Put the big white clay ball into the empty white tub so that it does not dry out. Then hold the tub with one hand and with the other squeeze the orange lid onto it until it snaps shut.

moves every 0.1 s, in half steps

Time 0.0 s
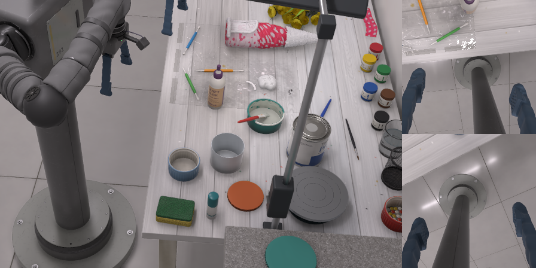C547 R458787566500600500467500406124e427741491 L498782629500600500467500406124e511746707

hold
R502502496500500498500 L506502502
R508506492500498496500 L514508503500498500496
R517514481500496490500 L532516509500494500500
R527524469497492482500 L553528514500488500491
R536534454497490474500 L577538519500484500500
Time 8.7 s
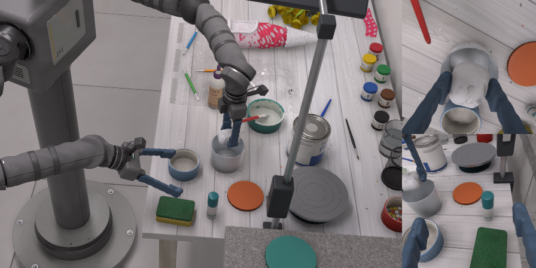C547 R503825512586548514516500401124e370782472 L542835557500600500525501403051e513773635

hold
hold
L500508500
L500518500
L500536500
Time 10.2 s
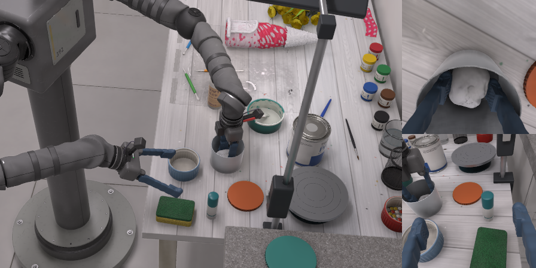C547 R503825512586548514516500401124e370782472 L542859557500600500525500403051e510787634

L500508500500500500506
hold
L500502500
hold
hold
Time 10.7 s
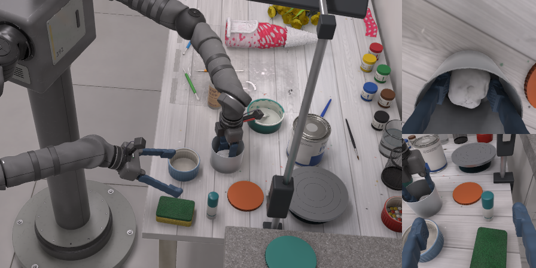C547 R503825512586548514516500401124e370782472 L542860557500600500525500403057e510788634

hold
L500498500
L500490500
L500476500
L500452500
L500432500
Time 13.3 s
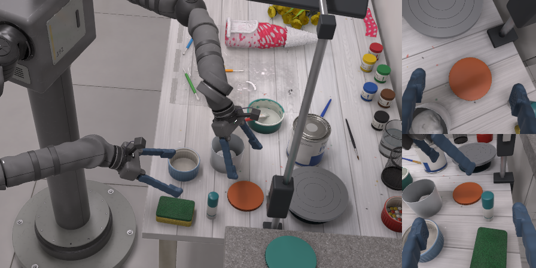C547 R503825512586548514516500401124e370782472 L553833528541587472443500418124e510771628

L509586470
L505590484
L504574496
L500552498
L500528500
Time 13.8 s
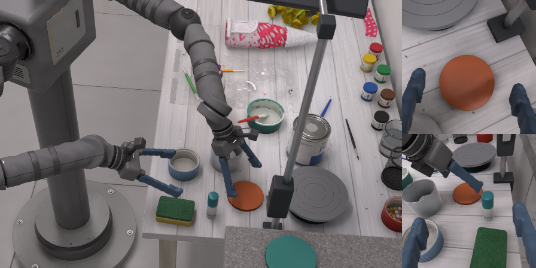C547 R503825512586548514516500401124e370782472 L554848525541587471442500418124e506780624

hold
hold
hold
L506506498
L512516494
L521534485
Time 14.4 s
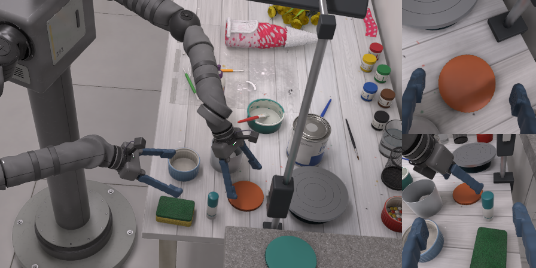C547 R503825512586548514516500401124e370782472 L555850524541587471442500418124e505782623

L527548481
L521554483
L514554489
L506542496
L502534500
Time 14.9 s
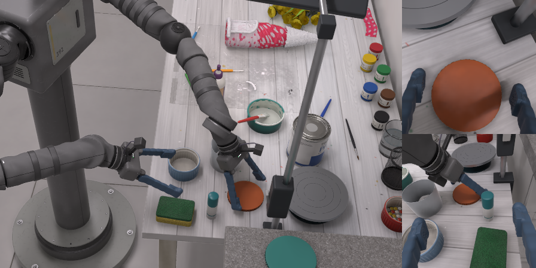C547 R503825512586548514516500401124e370782472 L559860522541587471442500418124e498788615

hold
L500510500
hold
hold
hold
L500500500500500500482
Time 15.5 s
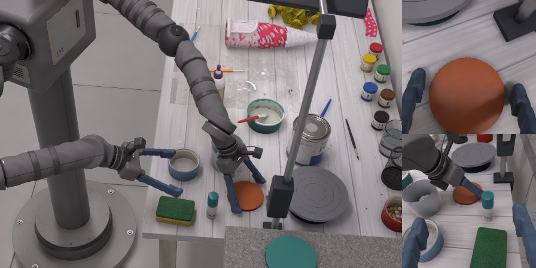C547 R503825512587548514516500401124e370782472 L559863521541586471442500418124e498790615

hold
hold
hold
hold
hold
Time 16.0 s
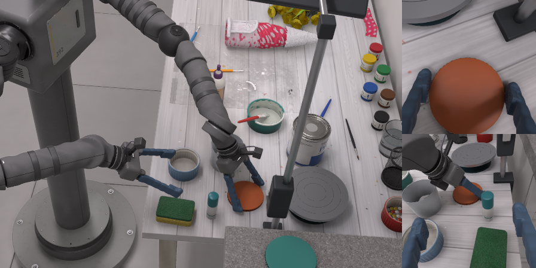C547 R503825512586548514516500401124e370782472 L559863521541586471442500418109e498790615

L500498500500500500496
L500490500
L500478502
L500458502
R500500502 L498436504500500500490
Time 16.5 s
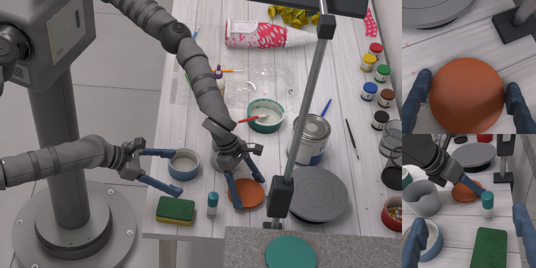C547 R503825512586548514516500401124e370782472 L559858522541586471442500418109e499788616

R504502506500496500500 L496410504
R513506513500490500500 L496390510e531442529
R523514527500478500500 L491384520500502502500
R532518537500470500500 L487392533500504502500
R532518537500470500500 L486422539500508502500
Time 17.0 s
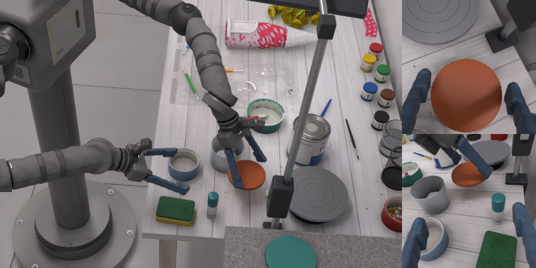C547 R507827517584548525528500404124e374781472 L557836525541586470441500419110e507776624

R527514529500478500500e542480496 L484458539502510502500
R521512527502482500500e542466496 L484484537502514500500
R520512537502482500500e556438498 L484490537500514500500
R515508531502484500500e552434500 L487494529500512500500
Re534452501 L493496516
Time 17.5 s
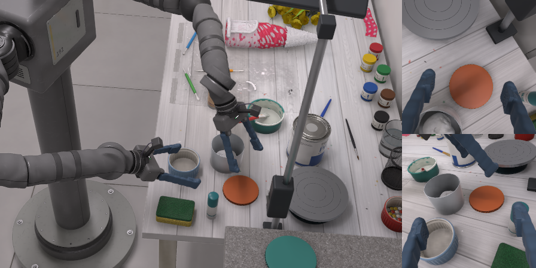C547 R512829524580548536541501409124e385773472 L554832533538586467434500425099e513772636

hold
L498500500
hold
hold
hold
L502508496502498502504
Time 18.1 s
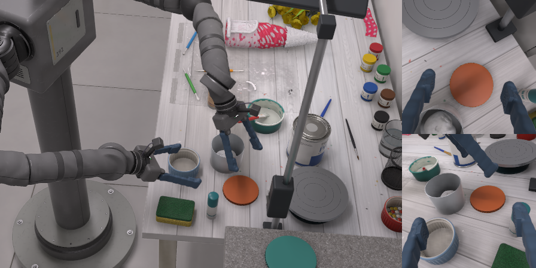C547 R512830524580548537542501409124e386770472 L553832533538586467434500425099e514772637

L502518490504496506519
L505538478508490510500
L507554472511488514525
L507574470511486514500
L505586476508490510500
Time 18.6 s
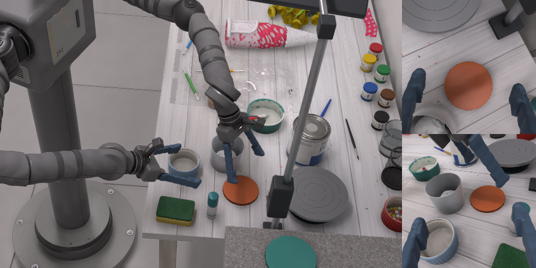C547 R512830524580548537542501409124e386770472 L554840529533591474439500421124e508775625

L503594484504494506500
L502594492
L502582498
L500566500
L500546500
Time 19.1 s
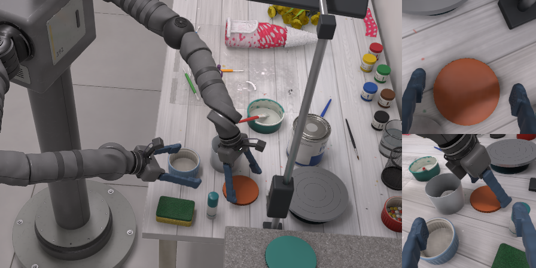C547 R512830524580548537542501409124e386770472 L555858527531592477441500419124e501785617

L500534500
L502520500
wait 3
L500500500500500500482
hold
hold
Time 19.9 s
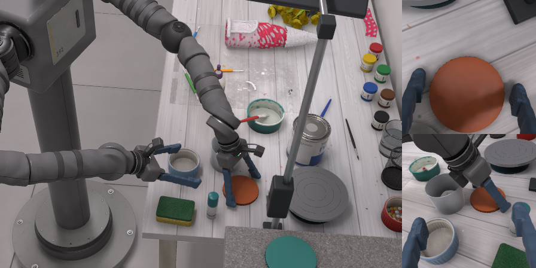C547 R512830524580548537542501409124e386770472 L555863527531592477441500419124e499787616

hold
hold
hold
hold
hold
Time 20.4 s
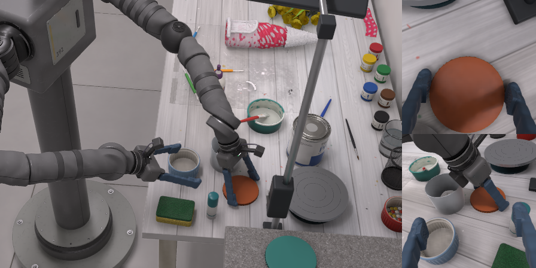C547 R512830524580548537542501409124e386770472 L555863527531592477441500419109e499787616

L500500500500500500490
hold
hold
hold
L500494500
L500486500
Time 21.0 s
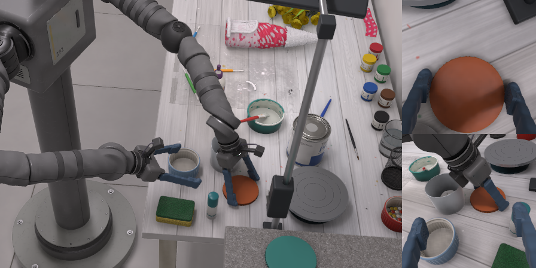C547 R512830524580548537542501409124e386770472 L555862527531592477441500419108e500787616

L500470500
L500450500
L500428500
L500404500
L500398500
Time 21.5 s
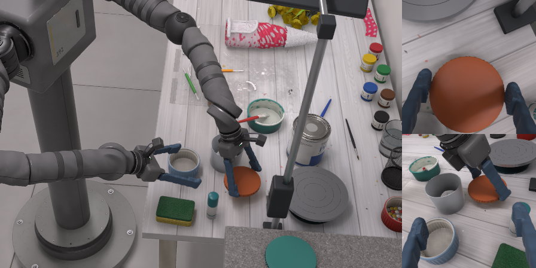C547 R512830524580548537542501409124e386770472 L555849527532592477441500419108e503781619

L500402502e512448509
L498422500e506462504
L500444500
L500466500
hold
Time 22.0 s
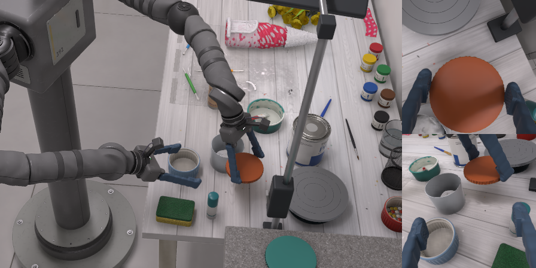C547 R512830524580548537542501409124e386770472 L555835527531592477441500420108e504772620

hold
L500500500
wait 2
R509506528504492500500e540458506 L498500506
R511510530502488500500e573404517 L496500510500502500500
R517508515498486498500e593368530 L493500520500506500500
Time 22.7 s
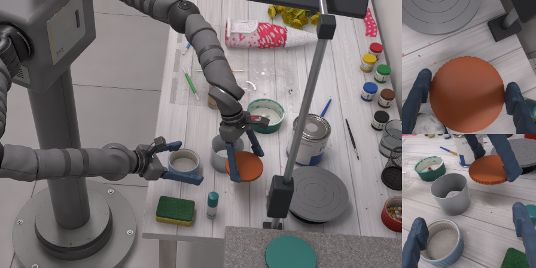C547 R513831528578547541546502411124e391764472 L555835528531592477440500420108e505772621

R520508501496484498500e590386536 L489498530500510500500
R524512509498478500500e588424536 L484498537500512500500
R531520531498470500500e590464536 L480498553500516502500
R538524544500462500500e594488538 L471498573500524502500
R540528548500458500500e598506540 L466496588500528502500
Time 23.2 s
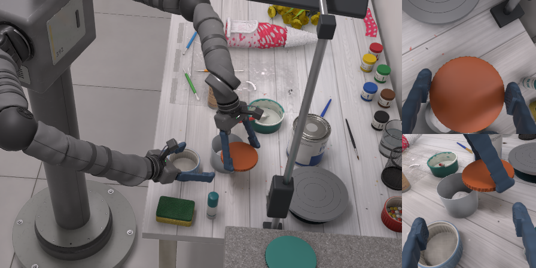C547 R519834532569546555562500422124e410749480 L550834538529592473431500427108e513771635

R540528548500458500500e596516544 L464496588500530502500
R540530548500464500500e586528540 L469502577502526502500
R546532550500478500500e569542531 L475510561502520502500
R548534550e553546526 L482516547
R542528540e539536518 L487520533
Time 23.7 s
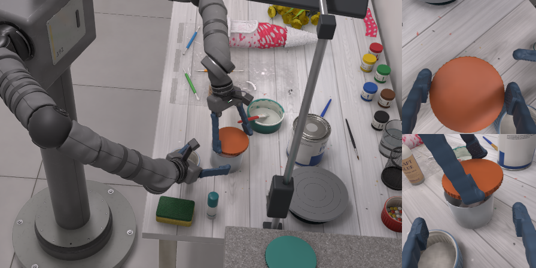C547 R529841542556547568577500436124e428755488 L545836553524592469421500439108e519771655

R529518527e525522513 L493518520
hold
hold
hold
hold
R504504506
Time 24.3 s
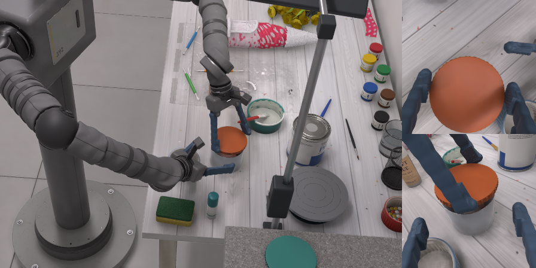C547 R531842545557547568576500435124e431758490 L544838555524592469421500439108e520773658

R513508515
R525514531
R538520544
R544530552
R544540552
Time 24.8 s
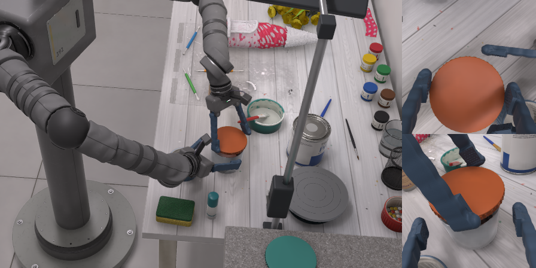C547 R538846552557547568577500436124e437761494 L544838555524592469421500439108e519772658

R536544543
R527542533
R517536519
R508528512
R504516506
